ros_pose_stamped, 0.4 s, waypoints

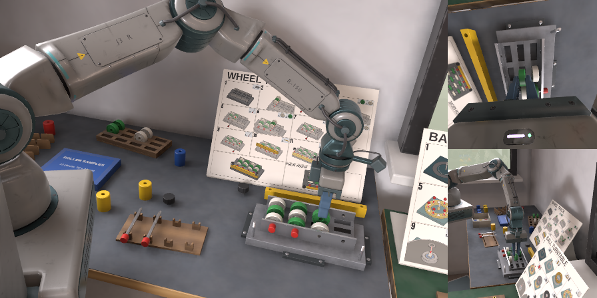R 160 -619 79, 0 -1 -100, -90 43 -1, 13. Base. Camera -526 -218 648, 85 -20 -50, -19 -98 7
pose: {position: {x: 0.1596, y: -0.6191, z: 0.0788}, orientation: {x: 0.535, y: -0.845, z: 0.004, w: 0.002}}
gripper: {position: 0.0131}
base: {forward: 0.0000, left: 0.0000, turn_left: 0.000}

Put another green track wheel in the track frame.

pose: {position: {x: 0.1594, y: -0.6190, z: 0.0714}, orientation: {x: 0.535, y: -0.845, z: 0.005, w: 0.002}}
gripper: {position: 0.0061}
